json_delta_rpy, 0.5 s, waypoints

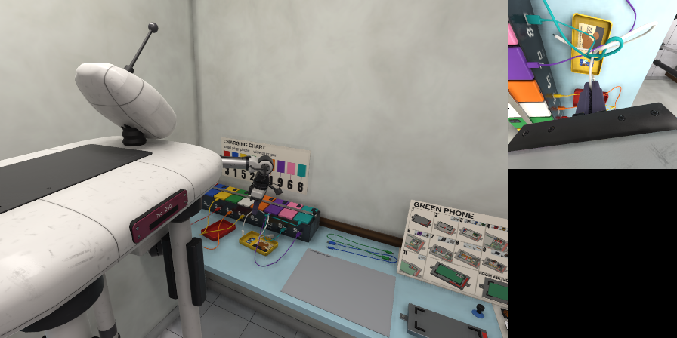R 681 -128 172, -2 17 -98, -100 -9 1, 2. Base. Camera -324 -475 752, 89 31 -34, 34 -94 2

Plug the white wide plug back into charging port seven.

{"arm": {"position": {"x": -43.6, "y": -6.7, "z": -4.1}, "rotation": {"roll": 0.0, "pitch": -0.2, "yaw": 0.0}, "grip": 0.00}, "base": {"forward": 0.2, "left": 0.0, "turn_left": 0.0}}
